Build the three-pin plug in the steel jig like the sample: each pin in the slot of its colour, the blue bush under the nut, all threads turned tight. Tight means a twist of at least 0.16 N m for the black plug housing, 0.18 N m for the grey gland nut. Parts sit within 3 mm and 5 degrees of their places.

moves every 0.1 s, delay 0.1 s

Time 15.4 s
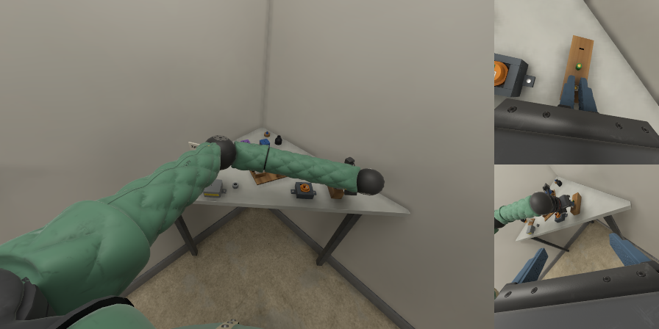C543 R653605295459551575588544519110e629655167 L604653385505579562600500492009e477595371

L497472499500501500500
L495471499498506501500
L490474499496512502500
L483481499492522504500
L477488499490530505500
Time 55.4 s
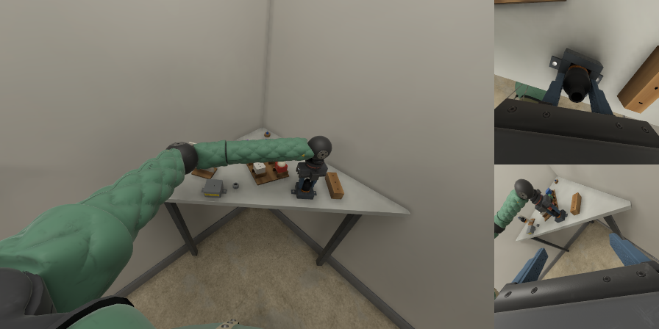C543 R654605295459551575588544519110e629656167 L569657385499600500599501486043e443601374

L500499499500555499500
L500499499500555499500
L500499499500555499500
L500499499500556499500
L501499499500555500500
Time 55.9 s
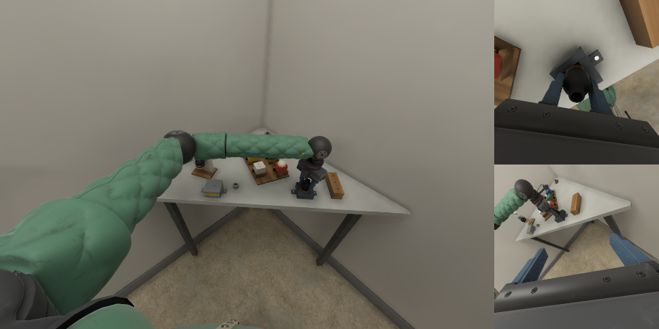C543 R654605295459551575588544519110e629656166 L569657385499600500540500408043e443592377

L501499499500556499500
L501499498500554499500
L501499498500556499500
L501499498499555499500
L501499498499556499500
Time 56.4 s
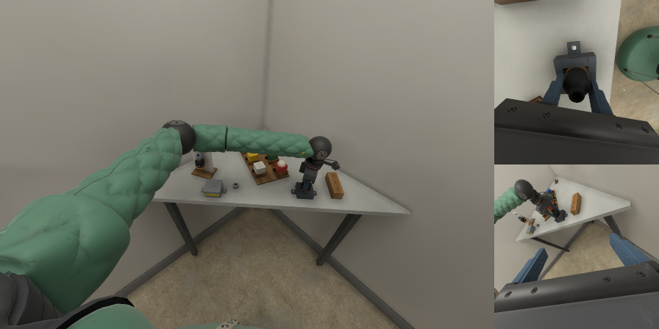C543 R654605295459551575588544519110e629656166 L569657385499600500442500419043e444584379

L500499498500556500500
L500499498500555500500
L500499498499554500500
L500499498499555500500
L500499497500555500500
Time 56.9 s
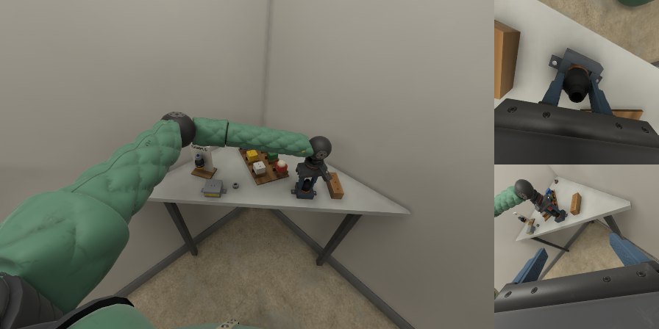C543 R654605294459551575588544519110e629656166 L569657385500600500400500508043e445578380

L500499497500547500500
L499499498499535500500
L499499498499521500500
hold
hold
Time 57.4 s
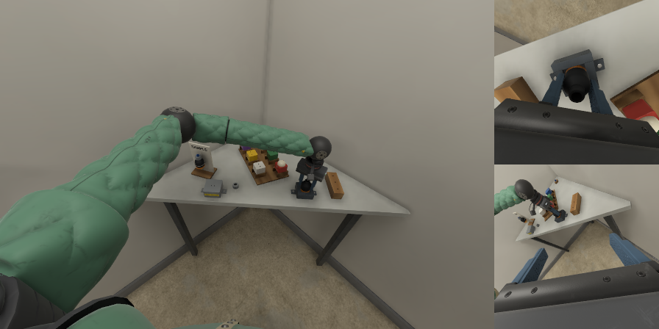C543 R654605294459551575588544519110e629656166 L569657385500600500419500559043e445575381

L499499498500500500510
hold
hold
hold
L499498499500498500500
L499498499500488500500
